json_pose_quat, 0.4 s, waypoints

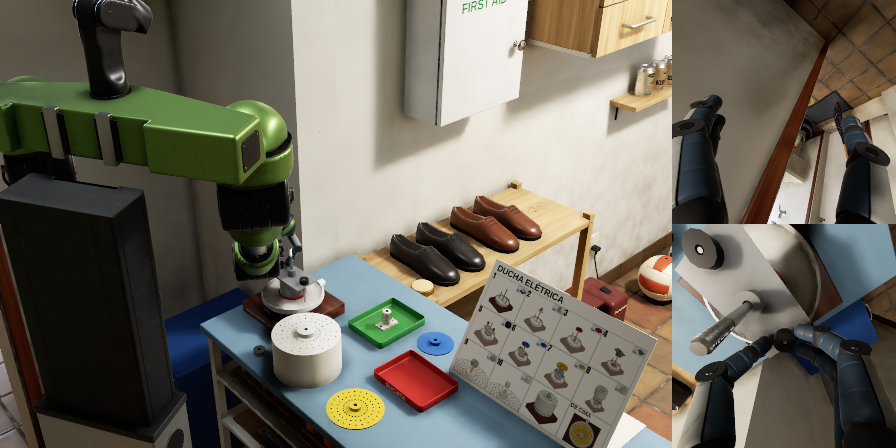R 644 2 1001, -1 1 -100, -47 88 2, 24, tips 0 -22 144, 12 19 146, -12 19 146. L 532 686 1112, 33 34 -88, -94 6 -33, 126, tips 0 75 145, 12 -74 147, -12 -74 147. Base. Camera -994 -765 2129, 82 30 -49, 34 -94 -2
{"right": {"position": [0.644, 0.002, 1.001], "rotation": [0.002, 0.243, -0.970, -0.008], "gripper": 0.024, "thumb": [0.000, -0.022, 0.144], "index": [0.012, 0.019, 0.146], "middle": [-0.012, 0.019, 0.146]}, "left": {"position": [0.532, 0.686, 1.112], "rotation": [0.247, -0.685, 0.686, 0.004], "gripper": 0.126, "thumb": [0.000, 0.075, 0.145], "index": [0.012, -0.074, 0.147], "middle": [-0.012, -0.074, 0.147]}, "base": [0.000, 0.000, 0.000]}

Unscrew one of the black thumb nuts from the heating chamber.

{"right": {"position": [0.644, 0.002, 1.003], "rotation": [0.004, 0.013, -1.000, 0.001], "gripper": 0.016, "thumb": [0.000, -0.017, 0.145], "index": [0.012, 0.015, 0.147], "middle": [-0.012, 0.015, 0.146]}, "left": {"rotation": [0.248, -0.685, 0.686, 0.004]}, "base": [0.000, 0.001, 0.000]}
